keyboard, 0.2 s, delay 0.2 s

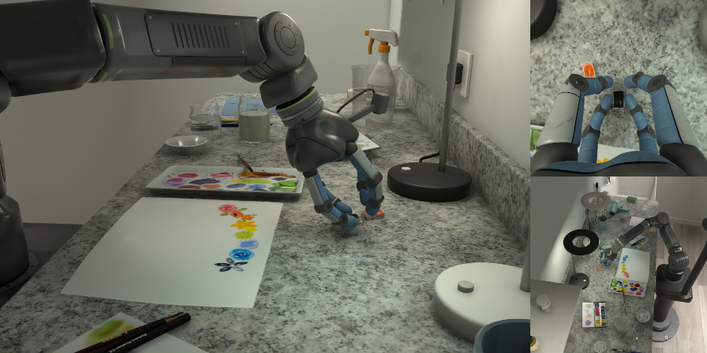R 126 284 697, 50 87 1, -60 35 -72, 30, tips 0 -22 146, 22 0 146, 0 24 148, -24 0 148. Camera 322, 0 32 95, 100 1 0

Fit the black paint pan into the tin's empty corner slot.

> x2 ring 1 0 -1
